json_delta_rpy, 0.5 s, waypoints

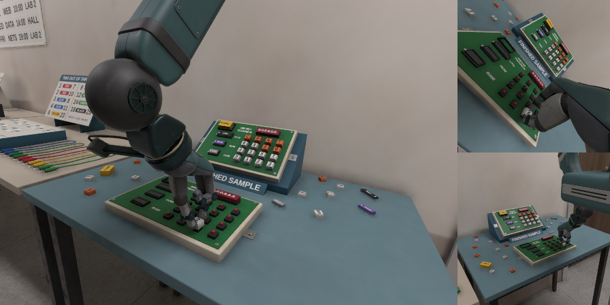R 332 -29 48, 1 -14 -99, 100 5 0, 5, tips 15 32 125, 15 61 126, 7 44 72. Base. Camera 63 -249 272, 82 50 -29, 53 -85 5

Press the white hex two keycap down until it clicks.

{"arm": {"position": {"x": 0.0, "y": 0.0, "z": 0.1}, "grip": 0.22, "thumb": {"thumb_x": -0.1, "thumb_y": -10.9, "thumb_z": 0.0}, "index": {"index_x": 0.1, "index_y": 10.5, "index_z": 0.0}, "middle": {"middle_x": -0.1, "middle_y": -0.1, "middle_z": 0.3}}}
